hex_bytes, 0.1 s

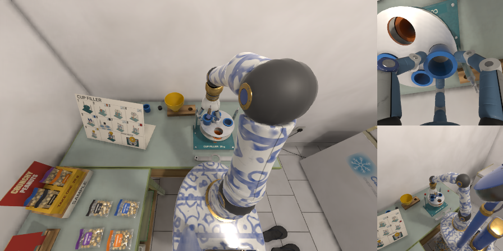R 106 545 430, 0 100 0, -74 0 68, 51, tips 0 -33 146, 29 17 146, -30 17 146. Base. Camera 756, 0 82 57, 100 0 0

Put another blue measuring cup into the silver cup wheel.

80780380E800800800BE7800800800800800800800800800800800800
